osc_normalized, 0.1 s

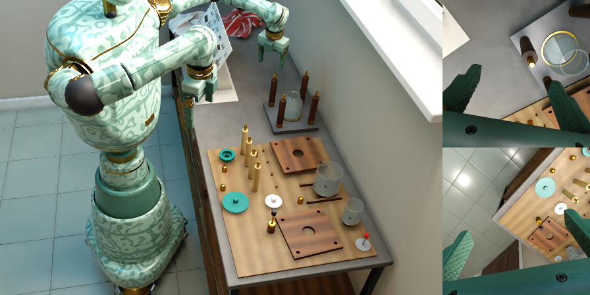R 430 -181 489, 0 0 -100, 0 100 0, 110. L 424 470 237, 1 1 -100, 98 -18 0, 81. Base. Camera 860 -1058 1314, -27 66 -70, 91 41 3

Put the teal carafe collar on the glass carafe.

[0.000, 0.000, 0.000, 0.000, 0.000, 0.000, -1.00, 0.007, -0.153, -0.017, 0.004, 0.008, -0.013, -0.53, 0.000, 0.000, 0.000]
